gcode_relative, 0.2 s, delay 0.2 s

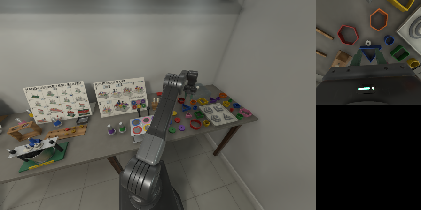R 600 -506 96, -1 1 -100, -76 -65 0, 40. Base. Camera -85 -26 685, 74 -20 -65, -27 -96 0

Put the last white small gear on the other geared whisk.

G91 G1 X0.2 Y0.3 Z-8.0
